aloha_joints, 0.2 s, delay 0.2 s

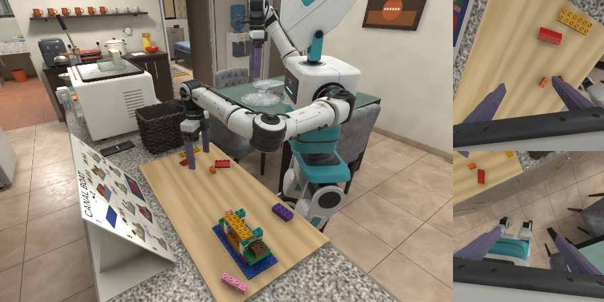R joints 150 36 -99 110 -36 100 -106, 275 -131 333, 0 0 -100, 0 -100 0, 128. L joints 90 38 -79 85 90 -101 26, 518 209 103, -1 0 -100, -37 -93 0, 109. Torso joints 396. Base. Camera 416 982 601, 0 -85 -52, -100 2 -3
[1.577, 0.655, -1.384, 1.491, 1.565, -1.767, 0.454, 0.85, 2.620, 0.635, -1.731, 1.912, -0.622, 1.742, -1.850, 1.00, 0.396, 0.000, 0.000, 0.000]

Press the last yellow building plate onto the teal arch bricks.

[1.558, 0.330, -1.407, 1.217, 1.500, -1.716, 0.186, 0.85, 2.618, 0.638, -1.732, 1.918, -0.624, 1.737, -1.848, 1.00, 0.397, 0.000, 0.000, 0.000]
